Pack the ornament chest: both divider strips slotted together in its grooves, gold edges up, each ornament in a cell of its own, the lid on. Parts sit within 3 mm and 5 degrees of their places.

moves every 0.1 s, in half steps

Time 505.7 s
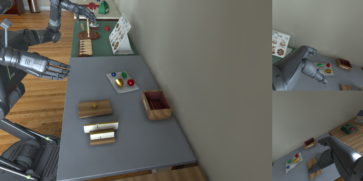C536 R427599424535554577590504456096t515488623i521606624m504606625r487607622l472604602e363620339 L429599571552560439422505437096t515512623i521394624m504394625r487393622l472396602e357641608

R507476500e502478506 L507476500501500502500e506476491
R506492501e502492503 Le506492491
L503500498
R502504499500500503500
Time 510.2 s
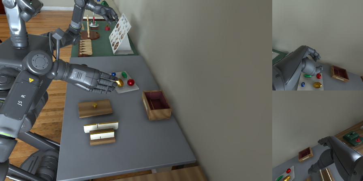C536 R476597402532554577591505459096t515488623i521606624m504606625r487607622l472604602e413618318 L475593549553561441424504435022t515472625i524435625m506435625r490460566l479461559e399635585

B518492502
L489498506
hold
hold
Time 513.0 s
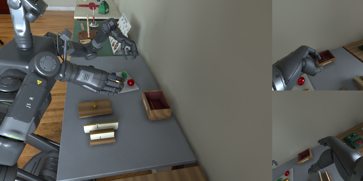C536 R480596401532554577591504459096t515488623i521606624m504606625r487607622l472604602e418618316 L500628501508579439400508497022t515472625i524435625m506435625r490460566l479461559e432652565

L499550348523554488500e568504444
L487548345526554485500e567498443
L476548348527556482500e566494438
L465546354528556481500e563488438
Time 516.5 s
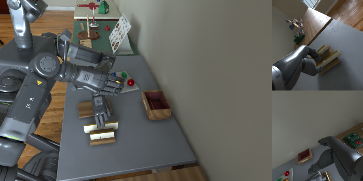C536 R480596401532554578591504459096t515488623i521606624m504606625r487607622l472604602e418618316 L469677426517598503480500598022t515472625i524435625m506435625r490460566l479461559e465644525

L500518503
L500514503
hold
hold
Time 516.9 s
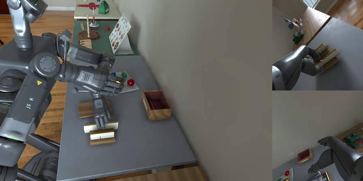C536 R480596401532554578591504459096t515488623i521606624m504606625r487607622l472604602e418618316 L469681426517598503480500598022t515472625i524435625m506435625r490460566l479461559e464646525

L498498501
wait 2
Lt500494500i500505500m500505500
hold
Lt500494500i500506500m500505500
Lt500495500i500506500m500505500
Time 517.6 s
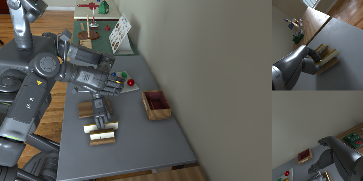C536 R480596401532554578591504459096t515488623i521606624m504606625r487607622l472604602e418618316 L469681426517598503480500598012t515467625i524440626m506439625r490460566l479461559e464646525

Lt500495500i500506500m500505500
Lt500495500i500506500m500505500
Lt500495500i500506500m500505500
Lt500495500m500505500
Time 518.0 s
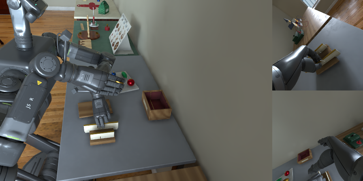C536 R480596401532554578591504459096t515488623i521606624m504606625r487607622l472604602e418618316 L469681426517598503480501598001t515461625i524446626m506446626r490460566l479461559e464646525

Lt500496498i499503498m500501499r500500499
Lt501491496i498504497m500502497r500500497l500500498
Lt501489495i498505497m500503497
Li499505498r500500497l501500497
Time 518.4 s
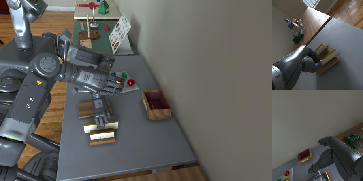C536 R480596401532554578591504459096t515488623i521606624m504606625r487607622l472604602e418618316 L469681426517598503480500598000t515460624i523447625m506446624r490460564l479461558e464646525

Lt501491497i499506498r500500497
L500496503r500500497l501499498
L500486503r500500497l500500498
L504472505500498500500
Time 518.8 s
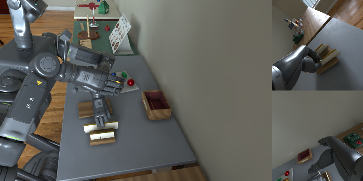C536 R480596401532554578591504459096t515488623i521606624m504606625r487607622l472604602e418618316 L469681426517598503480501598000t515460624i524447625m506446624r490460561l479460555e464646525

L514460512500490500500r500500497l500500498
L528454521500480500500
L550452537500468500500
L568454551499458498500r500499498l500499498e503468528
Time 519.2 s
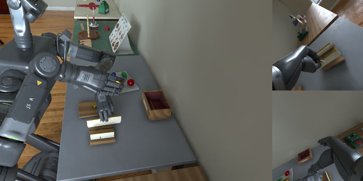C536 R480596401532554578591504459096t515488623i521606624m504606625r487607622l472604602e418618316 L473674428517598505471501596000t515460624i524447625m506446625r490460558l479460553e466641527

L585460561499448498500
L593462568499442498500
L597466570499438498500r499499499l500499499
L598468571499438498500
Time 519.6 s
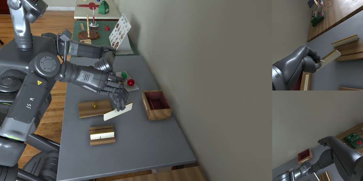C536 R480596401532554578591504459096t515488623i521606624m504606625r487607622l472604602e419618316 L492665442515598510436502577000t515460624i524447625m506446625r490459557l478459551e465637533

L598474571499438498500
L598478571500438497500r500498499
L598482571500438497500e506480498
L601486572500438497500e507480492
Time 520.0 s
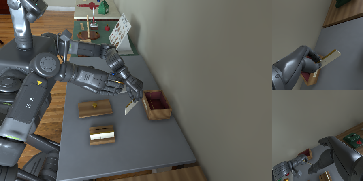C536 R480596401532554578591504459096t515488623i521606624m504606625r487607622l472604602e418618316 L511661455510598514410503544000t515460624i524447625m506446625r490457556l478459551e466633534

L601490572500438497500e509482486
L598494571500438497500e512486479
L590500567500442497500e512488473
L579504559502450496500
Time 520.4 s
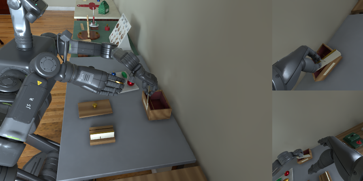C536 R480597401532554577591504459096t515488623i521606624m504606625r487607622l472604602e418618316 L528660467505598517400503508000t515460624i524447625m506446625r490457556l478459551e468630530

L561504545502462496500
L541506532500472497500
L520504517
L509502508
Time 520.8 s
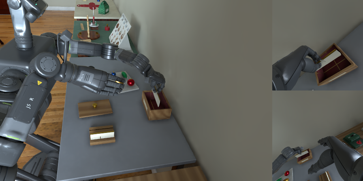C536 R480597401532554578591504459096t515488623i521606624m504606625r487607622l472604602e418617316 L540661475502598518401505484000t515460624i524447625m506446625r490457556l478459551e469630526

hold
L498500501502500499500
hold
hold
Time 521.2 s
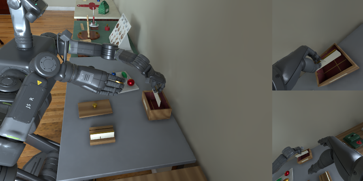C536 R480596401532554578591504459096t515488623i521606624m504606625r487607622l472604602e418617316 L540662476502598519402505483000t515460624i524447625m506446625r490457556l478459551e469630526

hold
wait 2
L496498501
hold
hold
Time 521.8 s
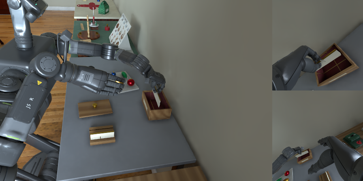C536 R480596401532554578591504459096t515488623i521606624m504606625r487607622l472604602e418617316 L540662475502598519402505483000t515460624i524447625m506446625r490457556l478459551e469630526

hold
L497498502494498499500
L495500504492496499500
L494504505492494499500
L495510504493494498500
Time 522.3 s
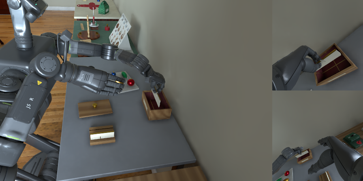C536 R480596401532554578591504459096t515488623i521606624m504606625r487607622l472604602e418617316 L540663475502599515402505481000t515460624i524447625m506446625r490457556l478459551e469631527

L497514502493496498500
L497516502
L498514504
L498512504502500499500
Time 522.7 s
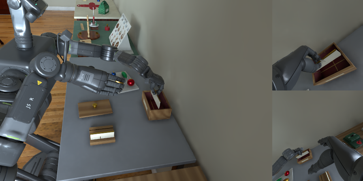C536 R480596401532554578591504459096t515488623i521606624m504606625r487607622l472604602e418617316 L539666476503599512402505479000t515460624i524447625m506446625r490457556l478459551e468633528

L498510504503500500500
L498508501506500501500
L497506500507500502500
L497508500508500501500
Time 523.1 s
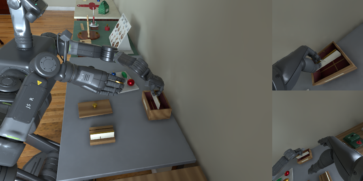C536 R480596401532554578591504459096t515488623i521606624m504606625r487607622l472604602e418617316 L539668476502599516402505479000t515460624i524447625m506446625r490457556l478459551e468634527

L499508498
L500510500504500499500
L500510500503500500500
L497508500
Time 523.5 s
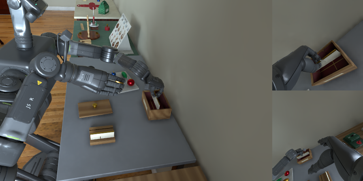C536 R480596401532554578591504459096t515488623i521606624m504606625r487607622l472604602e418617316 L540670475502598519402506479000t515460624i524447625m506446625r490457556l478459551e468634526

hold
L497500500
L498498501
hold
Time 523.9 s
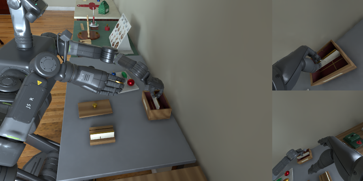C536 R480596401532554578591504459096t515488623i521606624m504606625r487607622l472604602e418617316 L539671475502598519402506479000t515460624i524447625m506446625r490457556l478459551e468635525

hold
L498504501498500501500
L500512503
L500520503498500501500t502491497m500503499
L500524503498500501500
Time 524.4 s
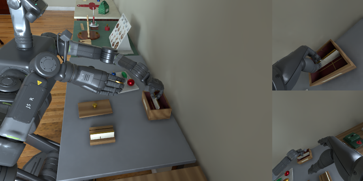C536 R480596401532554578591504459096t515488623i521606624m504606625r487607622l472604602e418617316 L540673475501598518402505479000t515460624i524447625m506446625r490457556l478459551e468636525

L498526504
L497528502498500501500e498508501
L498526501
L498520501
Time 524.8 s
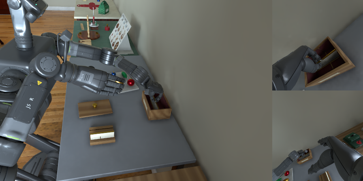C536 R480597401532554578591504459096t515488623i521606624m504606625r487607622l472604602e418618316 L540679476500598518402504479000t515460624i524447625m507446625r490457556l478459551e467638525

L498514501
L498508501
L498504501
hold
